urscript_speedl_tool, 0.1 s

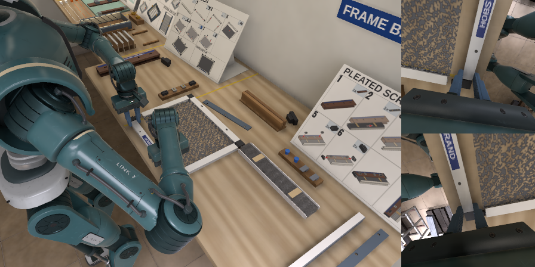R -88 706 555, 1 100 0, 83 0 55, 24. L -240 707 781, 0 100 0, -83 0 -56, 24. Base. Camera 1577, 0 70 71, 100 -1 0

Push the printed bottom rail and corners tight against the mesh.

speedl(in_tool([-0.003, 0.008, 0.000, 0.00, 0.00, 0.00]), a=5) # right
rq_move(254) # right
speedl(in_tool([0.000, -0.016, 0.000, 0.00, 0.00, 0.00]), a=5) # left
rq_move(255) # left
set_base([0.000, 0.000, 0.00])
